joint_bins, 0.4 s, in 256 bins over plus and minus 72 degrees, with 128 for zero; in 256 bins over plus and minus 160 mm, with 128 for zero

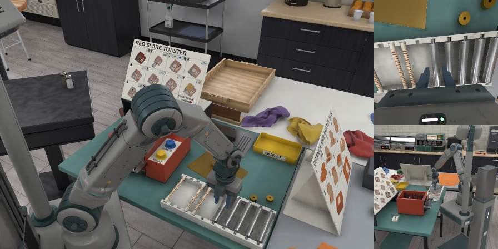R joints 22 31 28 116 -23 38 -20, 508 7 62, 0 0 -100, 65 -76 0, 32. Torso joints 439. Base. Camera 136 -634 913, 28 77 -58, 94 -35 0

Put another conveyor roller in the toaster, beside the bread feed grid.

126 132 125 129 125 123 130 73 128 128 128 128
